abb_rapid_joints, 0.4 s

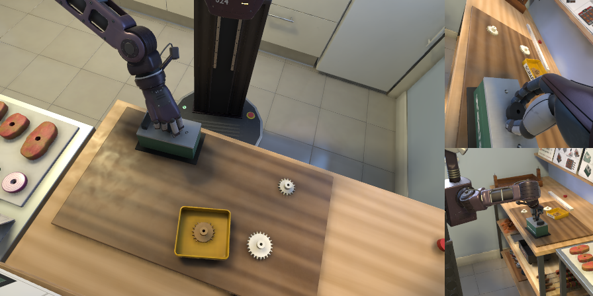R joints 112 52 -128 123 -119 37 -131, 459 -118 97, -1 -1 -100, 80 60 -1, 24, tips 12 21 104, 21 57 105, 6 59 105, -8 34 52, -17 34 46. Torso joints 612. Base. Camera 818 -13 665, -48 4 -88, -8 99 9
MoveAbsJ [112.0,51.8,-128.4,123.1,-119.2,36.5,-131.0], vmax, fine, tool0;
g_MoveTo 24.1;
Set_thumb [11.7,21.3,104.3];
Set_index [20.8,56.8,105.2];
Set_middle [5.8,59.3,105.1];
Set_ring [-7.9,34.0,51.8];
Set_little [-17.4,34.0,46.5];
Set_torso [612.4];
Set_base [0.0,0.0,0.0];

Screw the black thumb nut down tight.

MoveAbsJ [105.8,42.3,-120.3,128.9,-131.6,73.9,-74.0], vmax, fine, tool0;
g_MoveTo 9.0;
Set_thumb [14.0,38.7,99.4];
Set_index [18.8,48.3,102.5];
Set_middle [4.7,50.6,102.2];
Set_ring [-7.9,34.0,49.2];
Set_little [-17.7,33.8,43.4];
Set_base [-0.1,0.1,0.0];
